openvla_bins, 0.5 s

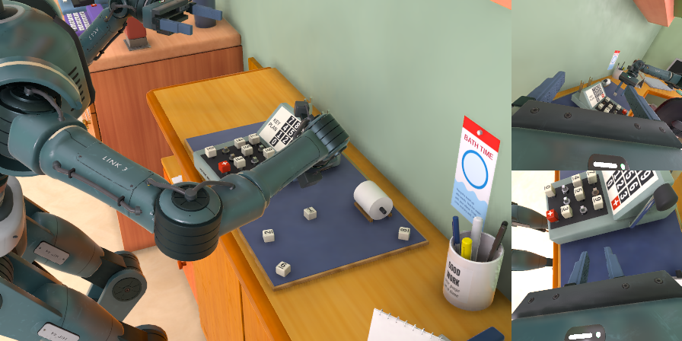R 59 13 1227, -26 32 91, 90 -27 35, 29. L -116 -322 1392, 88 29 -38, -48 44 -76, 110. Base. Camera 1524, -4 -84 -55

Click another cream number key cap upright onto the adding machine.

160 158 117 129 130 128 68 128 128 128 128 128 128 255 128 128 128
